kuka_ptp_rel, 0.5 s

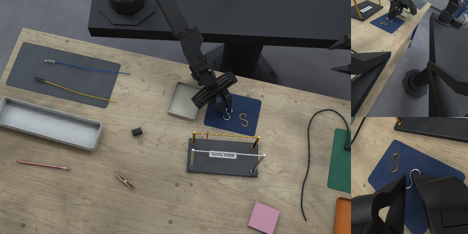R joints 39 26 100 27 16 160, 479 -102 24, 41 49 -76, 62 -77 -16, 12. L joints 17 -5 133 74 57 64, 325 217 123, 4 -85 -52, -100 -7 3, 66. Camera 984 -212 1346, -34 -4 -94, -7 100 -2

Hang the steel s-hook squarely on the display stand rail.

R: PTP_REL {A1 0.11, A2 0.43, A3 0.48, A4 0.87, A5 -1.16, A6 -0.73}
